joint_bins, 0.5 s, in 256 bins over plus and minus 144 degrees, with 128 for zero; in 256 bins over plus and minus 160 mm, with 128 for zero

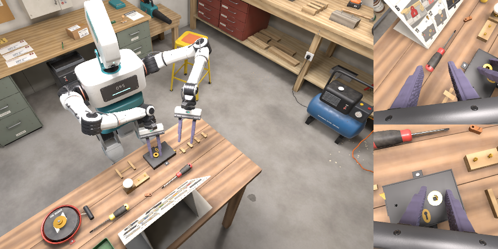R joints 103 -1 -110 105 -107 84 125, 436 19 923, 46 -16 -87, -30 -96 1, 39. L joints 127 51 -122 110 -76 46 11, 531 151 1061, 41 -39 -82, -69 -73 0, 51. Torso joints 374. Base. Camera 1171 -279 2103, -53 36 -77, 56 83 0

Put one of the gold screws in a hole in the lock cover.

135 141 131 136 131 130 121 77 128 104 125 116 126 133 165 57 129 128 128 128
